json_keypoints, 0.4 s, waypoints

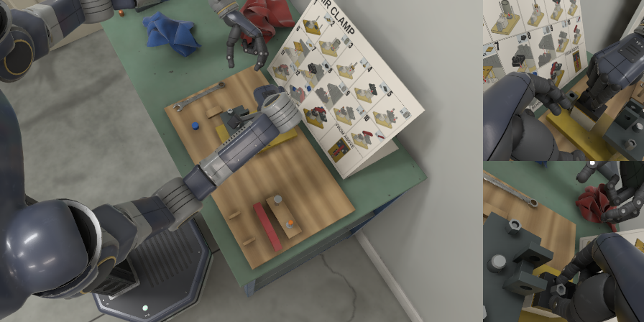R 552 14 105, 7 -3 -100, 27 96 -1, 5, tips 14 32 124, 16 61 126, 7 44 67, -10 40 59, -22 40 54. L 565 149 159, -46 -62 -64, -80 60 0, 53, tips 15 -13 125, 24 -81 126, 7 -81 126, -10 -40 66, -21 -39 59. Base. Camera 267 -411 1049, 16 33 -93, 88 -48 -2
{"right": {"points": [544.0, 17.1, 224.9, 548.5, 1.8, 105.3, 555.3, 26.1, 105.1], "thumb": [13.9, 32.2, 124.3], "index": [15.6, 60.9, 126.4], "middle": [6.7, 44.1, 67.1], "ring": [-9.7, 40.1, 59.3], "little": [-21.6, 39.8, 54.2]}, "left": {"points": [620.0, 223.2, 235.7, 535.7, 170.6, 159.1, 594.2, 127.3, 159.2], "thumb": [15.2, -12.8, 124.6], "index": [23.8, -80.6, 125.6], "middle": [6.6, -80.7, 125.9], "ring": [-9.7, -40.1, 66.1], "little": [-21.4, -38.8, 59.5]}, "base": [0.0, 0.0, 0.000]}

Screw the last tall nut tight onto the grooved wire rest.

{"right": {"points": [546.3, 8.6, 225.4, 560.1, 0.3, 105.6, 545.9, 26.3, 105.8], "thumb": [14.9, 29.2, 124.3], "index": [14.6, 65.0, 125.5], "middle": [5.8, 43.8, 73.2], "ring": [-9.6, 40.0, 62.2], "little": [-21.7, 39.8, 57.4]}, "left": {"points": [620.9, 223.0, 235.3, 536.4, 170.6, 158.8, 595.3, 126.9, 158.8], "thumb": [15.3, -12.9, 124.7], "index": [23.8, -80.8, 125.6], "middle": [6.6, -80.8, 125.9], "ring": [-9.8, -40.1, 65.8], "little": [-21.2, -38.8, 59.5]}, "base": [0.0, 0.1, 0.000]}
